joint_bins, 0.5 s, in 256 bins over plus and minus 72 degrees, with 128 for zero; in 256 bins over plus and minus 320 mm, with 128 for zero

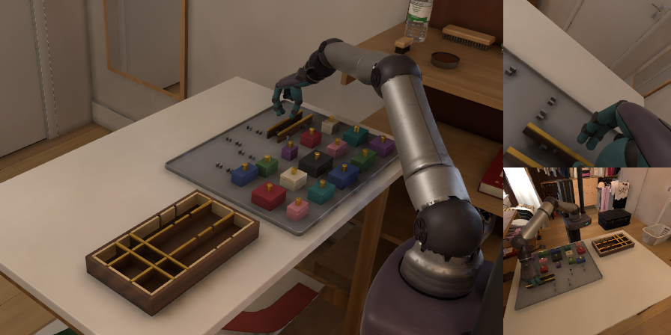R joints 49 65 5 39 25 49 -52, 621 -487 58, 1 0 -100, 99 -14 0, 22, tips 15 29 124, 24 65 126, 6 65 126, -10 40 66, -21 39 60. Torso joints 585. Base. Camera -55 990 880, 39 -75 -53, -87 -50 6

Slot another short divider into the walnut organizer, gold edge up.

128 130 128 130 128 124 127 18 128 131 128 128 124 128 128 124 128 128 128 128 128 128 128 128 128 128 128
